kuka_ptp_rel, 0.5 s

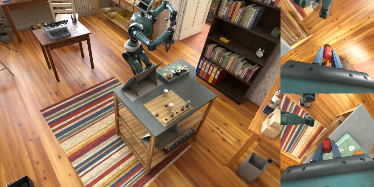R joints 90 39 -78 113 -85 101 138, 402 -133 205, 0 0 -100, 90 43 0, 25. L joints 135 71 -120 132 -71 91 72, 317 275 228, -1 1 -100, -26 97 1, 25. Torso joints 356. Base. Camera 786 -1946 1282, -25 67 -70, 92 39 5

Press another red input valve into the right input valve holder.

R: PTP_REL {A1 -0.01, A2 0.19, A3 0.05, A4 0.18, A5 0.02, A6 -0.04, A7 -0.01}
R: GRIP(16.8)
L: PTP_REL {A1 0.07, A2 -0.12, A3 0.07, A4 0.12, A5 0.09, A6 0.01, A7 0.21}
L: GRIP(17.3)
SET_base({forward 75.2, left 27.5, turn_left -7.07})
